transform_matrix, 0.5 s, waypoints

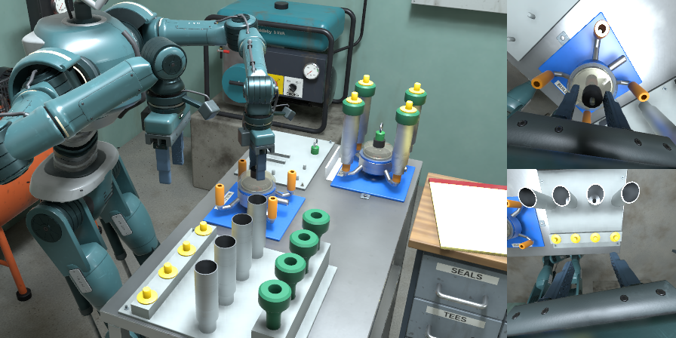R 347 -354 273, 1 1 -100, -2 -100 -1, 62. L 456 -49 110, 1 0 -100, 47 -88 0, 42. Base. Camera 650 -1209 783, -15 86 -49, 98 18 2
right matrix: 1.000 -0.018 0.008 0.347 -0.018 -1.000 0.005 -0.354 0.007 -0.005 -1.000 0.273; gripper: 0.062
left matrix: 0.884 0.467 0.005 0.456 0.467 -0.884 0.004 -0.049 0.007 -0.001 -1.000 0.110; gripper: 0.042
base: 0.000 0.000 0.000

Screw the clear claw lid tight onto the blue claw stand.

right matrix: 1.000 -0.018 0.007 0.347 -0.018 -1.000 0.005 -0.354 0.007 -0.005 -1.000 0.272
left matrix: 0.880 0.475 0.002 0.457 0.475 -0.880 0.005 -0.049 0.004 -0.003 -1.000 0.109; gripper: 0.026
